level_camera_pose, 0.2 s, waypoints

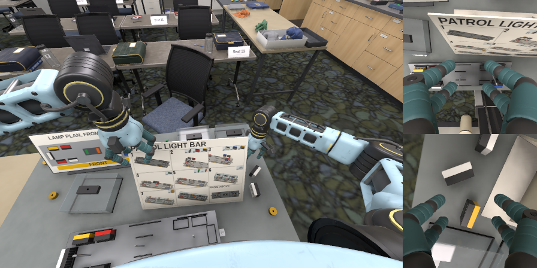R 217 599 327, -5 97 -22, -88 -14 -45, 66, tips 19 -41 131, 19 41 131, -19 41 131, -19 -41 131. L -174 353 199, -1 100 0, 99 1 11, 39, tips 19 27 131, 19 -28 131, -19 -28 131, -19 27 131. Base. Camera 1534, 0 79 61, 100 0 0
R554650332495597478412486455066t500500500i500500500m500500500r500500500 L456588300499600500599501511039t500500500i500500500m500500500r500500500 B500500500

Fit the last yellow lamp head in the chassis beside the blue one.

R550654339502597475401498486066 Lm500499500r500501500
